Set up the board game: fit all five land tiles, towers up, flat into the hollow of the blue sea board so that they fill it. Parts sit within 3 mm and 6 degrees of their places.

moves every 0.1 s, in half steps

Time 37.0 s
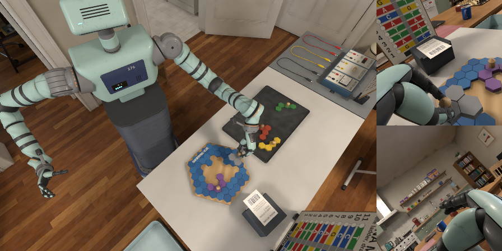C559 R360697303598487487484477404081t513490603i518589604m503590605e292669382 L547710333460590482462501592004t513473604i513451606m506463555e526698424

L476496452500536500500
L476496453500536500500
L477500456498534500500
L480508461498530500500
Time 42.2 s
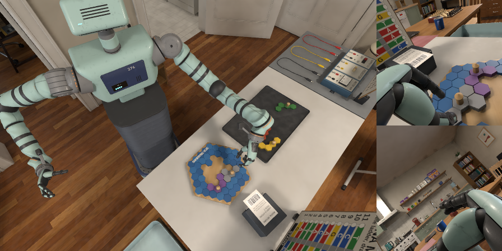C559 R360697303598487487484477404081t513490603i518589604m503590605e292669382 L546712327452587490484502599015t513480604i513441606m505464562e527692414

L545492566499466506500e505526567
L543494563499466506500e500526564
L541496563499464506500
L541498563499464506500
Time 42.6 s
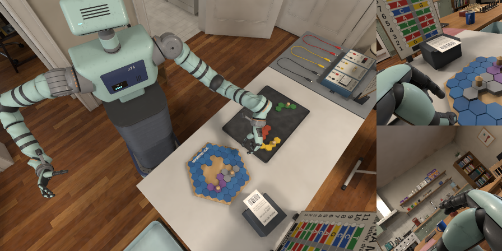C559 R360697303598487487484477404081t513490603i518589604m503590605e292669382 L555711341453585476457502590015t513480604i513441606m505464562e527698430

L543498563499466506500
L543500565497466503500
L541498565497466503500
L541498563497466505500e487514546
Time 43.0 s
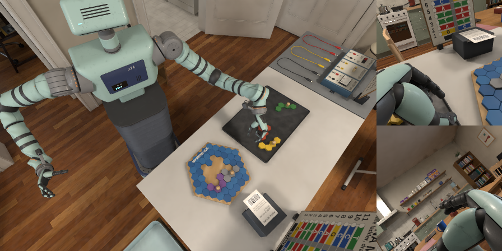C559 R360697303598487487484477404081t513490603i518589604m503590605e292669382 L566711356459582461432501573015t513480604i513441606m505464562e526701444

L541500563497466503500e484514542
L541500563497466503500e484512544
L539498562497464503500e484510542
L539498562497464503500e483510537
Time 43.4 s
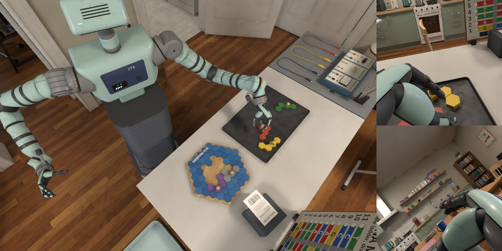C559 R360697303598487487484477404081t513490603i518589604m503590605e292669382 L575711370469580449415501552015t513480604i513441606m505464562e522704453

L540498560498466502500e482510533
L538500558496468501500e482508527
L535502553496470501500e481510522
L529512545498474502500
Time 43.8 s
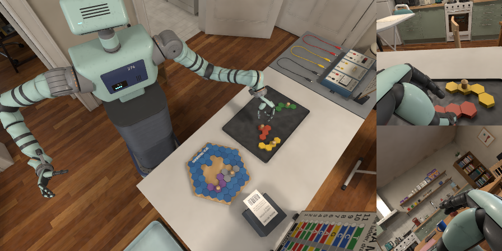C559 R360697303598487487484477404081t513490603i518589604m503590605e292669382 L584712382482578440405501530015t513480604i513441606m505464562e518706460

L521524535498480502500
L512528521500488500500
L504526509
L502514502500498500500
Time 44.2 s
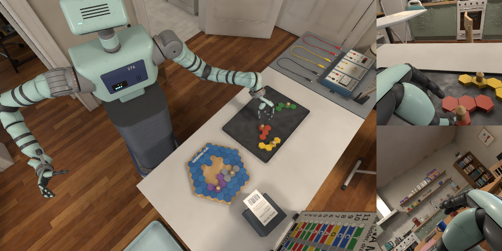C559 R360697303598487487484477404081t513490603i518589604m503590605e292669382 L586718386486578439403500523015t513480604i513441606m505464562e515708461

hold
hold
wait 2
L497508495
L493520486
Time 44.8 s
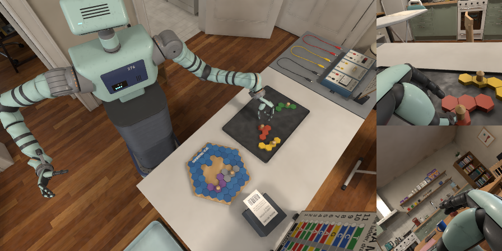C559 R360697303598487487484477404081t513490603i518589604m503590605e292669382 L586719386486578439403500522015t513480604i513441606m505464562e514709460

L492526482
L492526480
L494520482
L496514489
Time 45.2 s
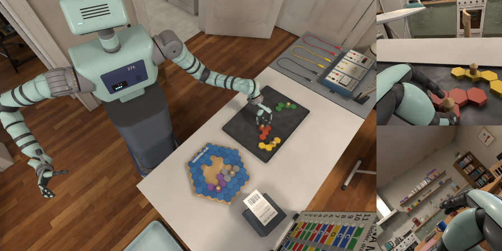C559 R360697303598487487484477404081t513490603i518589604m503590605e292669382 L585726381486578439403500522015t513480604i513441606m505464562e512711457

L497506495
hold
hold
Lt500497500i500504500
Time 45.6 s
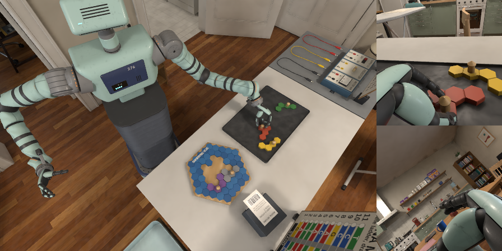C559 R360697303598487487484477404081t513490603i518589604m503590605e292669382 L585727380486578439403500522015t513480604i513441606m505464562e512711457

Lt500495500i500506500
Li500506500
Lt500496500i500506499
Lt500496500i500506500
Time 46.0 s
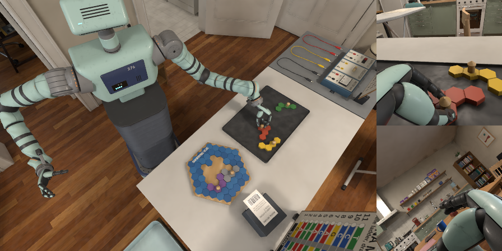C559 R360697303598487487484477404081t513490603i518589604m503590605e292669382 L585727380486578439403500522007t513475604i513448606m505464562e512711457

Lt500496500i500506500
Lt500499500i500501500
Lt500497499i501505498m500500499
L500496502t500494498i501507497m500500497
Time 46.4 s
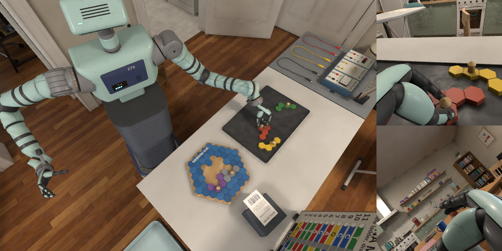C559 R360697303598487487484477404081t513490603i518589604m503590605e292669382 L585727380486578439403500522004t513474605i513451606m505464562e512711457

L500492502
L500486502t501492498i501507498m500500497
L500476502m500500497
L500468502
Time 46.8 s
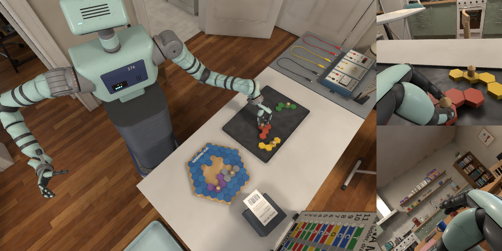C559 R360697303598487487484477404081t513490603i518589604m503590605e292669382 L585724380486578439403500522004t513473604i513451605m506464558e513711457

L500466502m500500497
L500466502
L500472502
L500480502m500499498
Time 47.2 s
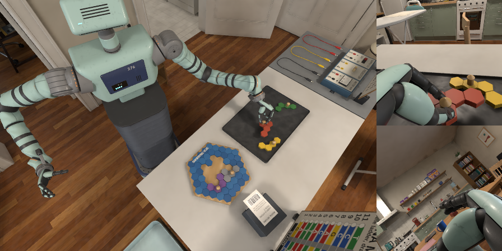C559 R360697303598487487484477404081t513490603i518589604m503590605e292669382 L585717380486578439403500522004t513473604i513451606m506463556e515709457

L500488502
hold
hold
hold
L493484496
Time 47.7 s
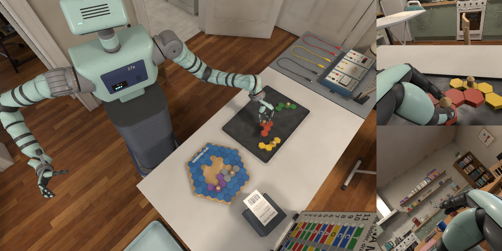C559 R360697303598487487484477404081t513490603i518589604m503590605e292669382 L585717380486578439403500522004t513473604i513451606m506462554e515709458

L482472490500502500500
L462470479498504500500e494506490
L442476466498506500500e485514484
L428482457498508500500
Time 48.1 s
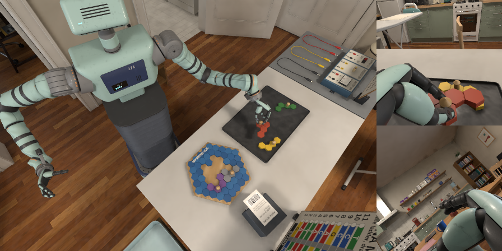C559 R360697303598487487484477404081t513490603i518589604m503590605e292669382 L577711375485577439403501525004t513473604i513451606m506462554e514710456

L419488451498508502500
L415492450498508502500
L415496450498508500500
L415498448498510502500
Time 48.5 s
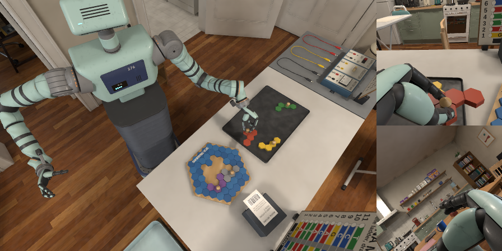C559 R360697303598487487484477404081t513490603i518589604m503590605e292669382 L560710365482577439405501530004t513473604i513451606m506462554e508714451

L413496448498510502500
L415496450496508501500e463520463
L415498450496508501500e460518460
L415498448498510502500
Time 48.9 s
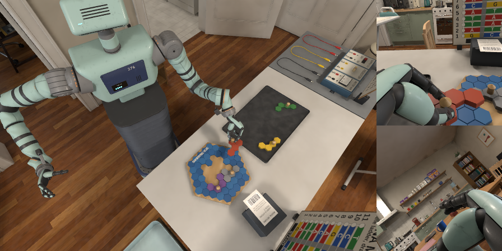C559 R360697303598487487484477404081t513490603i518589604m503590605e292669382 L539710351477575438407502536004t513473604i513451606m506462554e501719443

L419498451498510502500
L426504456498508502500
L437512463498506500500
L460526477498504500500
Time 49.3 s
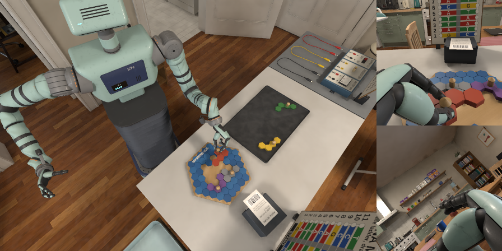C559 R360697303598487487484478404081t513490603i518589604m503590605e292669382 L522712340474575439409502542004t513473604i513451606m506462554e493721436

L479538491
L492536498
L500524502
L501512504
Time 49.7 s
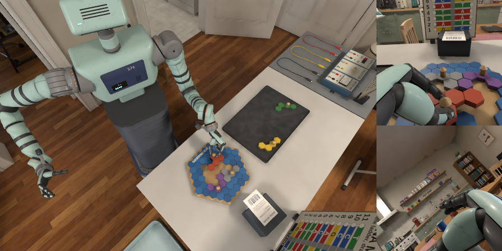C559 R360697303598487487484477404081t513490603i518589604m503590605e292669382 L519720338473574439409502542004t513473604i513451606m506462554e490722438

hold
hold
L502496502
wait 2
L502496502
hold
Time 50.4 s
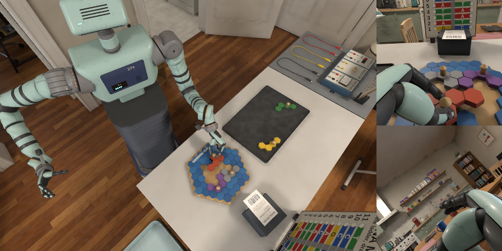C559 R360697303598487487484478404081t513490603i518589604m503590605e292669382 L519720338473574439409502542004t513473604i513451606m506462554e490722439

L502496502
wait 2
L501500504500500502500
L501504504497502503500
L502506502
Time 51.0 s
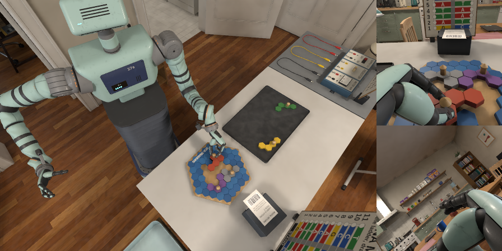C559 R360697303598487487484478404081t513490603i518589604m503590605e292669382 L519720338472574439410501543004t513473604i513451606m506462554e490722439

L502506502
L499508504
L499508504
L502506502
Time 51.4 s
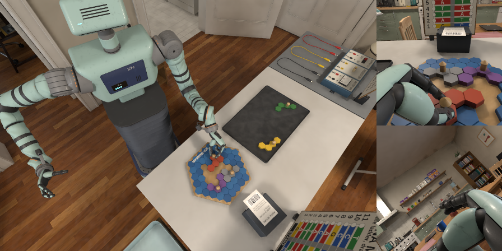C559 R360697303598487487484478404081t513490603i518589604m503590605e292669382 L519723338471573438410501543004t513473604i513451606m506462554e490722440

L502506502
L502504502
L502502502
L500500502
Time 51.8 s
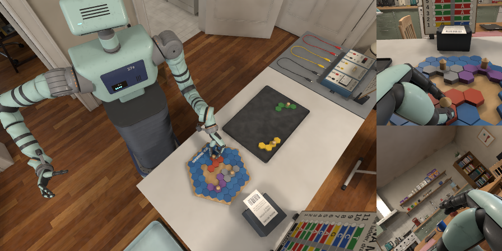C559 R360697303598487487484478404081t513490603i518589604m503590605e292669382 L520724338471573438410501543004t513473604i513451606m506462554e489722441

hold
L502498502
hold
Lt501495499i501505499
Lt500498500i500502500
Lt500501500i500499500
Lt500501500i500499500
Lt500502500i500498500
Lt500502500i500497500
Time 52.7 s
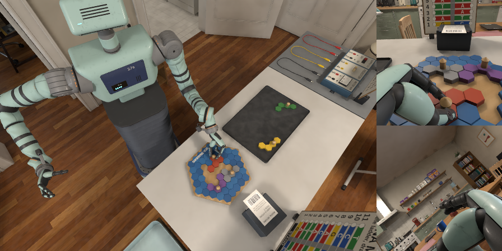C559 R360697303598487487484478404081t513490603i518589604m503590605e292669382 L520725338471573438410501543007t513476605i513449606m506462554e489722441

Lt500503500i500496500
Li500495500m500500502
Lt500500499
Lt500499500m500502504
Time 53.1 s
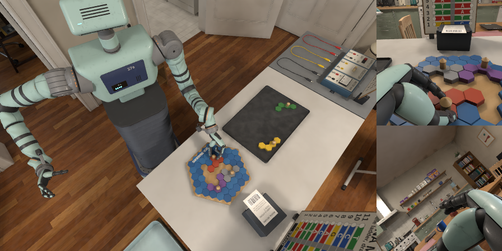C559 R360697303598487487484477404081t513490603i518589604m503590605e292669382 L520725338471573438410501543011t513477604i513444606m506463556e489722441

Lm500500503
Li500500499m500500502
Lm500500502
Lm500500502
Li499500500
L500494502t499503500i499497501m500500502
L500480502t500503500i500497500
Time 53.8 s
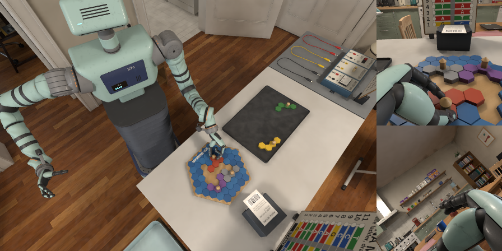C559 R360697303598487487484477404081t513490603i518589604m503590605e292669382 L519725338471573438410501543011t513477605i513443605m506463560e489722441

L503462505500498500500i500498500m500500502e512496491
L515452507500492500500e522492486
L526450510502484498500e524492483
L540460513502474498500e513494478
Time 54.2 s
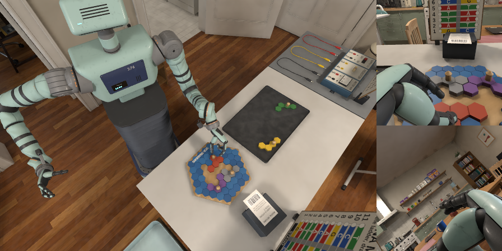C559 R360697303598487487484477404081t513490603i518589604m503590605e292669382 L522715339476574437407501537015t513480605i513441605m506463562e493721438

L549474517504466499500e501498476
L553484518504464499500e503496478
L556490517504464499500e512494482
L556492517506464499500e509494477
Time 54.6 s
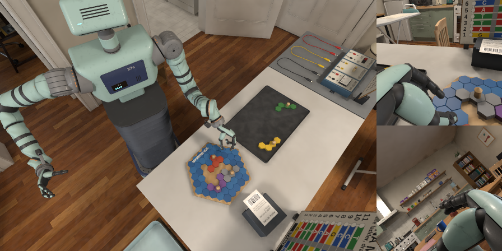C559 R360697303598487487484478404081t513490603i518589604m503590605e292669382 L533712342491576435401501515015t513480605i513441605m506463562e495720434

L555494519506464499500e502494474
L554494516504464499500e506492475
L554498516504464499500e516490477
L554498516506464501500e514490474
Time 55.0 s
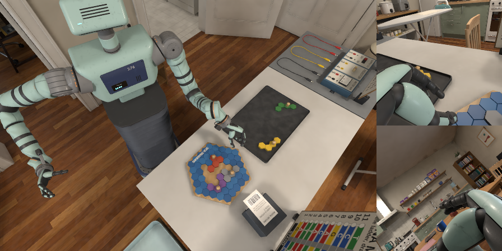C559 R359697303598487487484478404081t513490603i518589604m503590605e292669382 L547711346510578439401501484015t513480605i513441605m506463562e497718428

L556496517506466501500
L556496517504466501500
L554498516504464501500
L554498516506464501500
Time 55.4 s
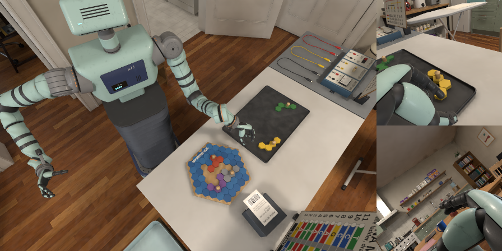C559 R360697303598487487484477404081t513490603i518589604m503590605e292669382 L558711349523580445407500462015t513480605i513441605m506463562e499715421

L556498515506464501500
L556498515504464501500
L556498515503464503500
L554498514503464503500
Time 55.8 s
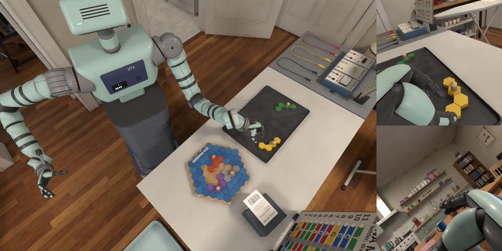C559 R360697303598487487484478404081t513490603i518589604m503590605e292669382 L573711353536583458423500436015t513480605i513441605m506463562e501710411

L554498516503464503500
L552498516503468503500
L550500513503470503500
L542508512502474502500
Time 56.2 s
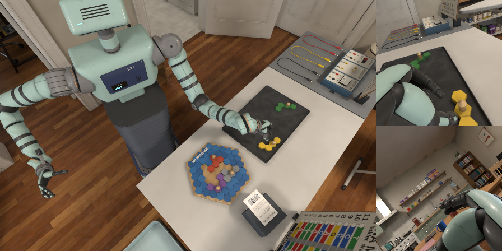C559 R360697303598487487484478404081t513490603i518589604m503590605e292669382 L585712357543585470442500418015t513480605i513441605m506463562e506703403

L533518509502480502500
L521524509500486500500
L511522507500494500500
L503514503500498500500
